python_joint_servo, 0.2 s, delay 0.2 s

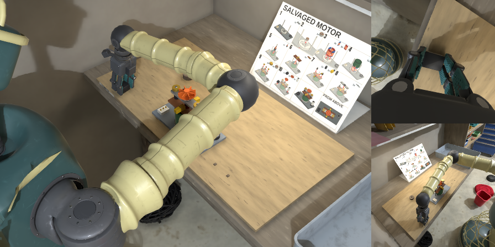R joints 93 11 84 95 -88 -73 3, 683 236 39, 3 21 -98, 99 -16 0, 43. Torso joints 595. Base. Camera -227 -681 1068, 58 41 -70, 55 -83 -3
arm.servo_j([1.626, 0.189, 1.473, 1.655, -1.534, -1.266, 0.056])
arm.gripper.move(0.043)
torso.move(0.595)
base.move(0.000, 0.000, 0.000)

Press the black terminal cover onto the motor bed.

arm.servo_j([1.636, 0.195, 1.478, 1.659, -1.516, -1.272, 0.020])
arm.gripper.move(0.034)
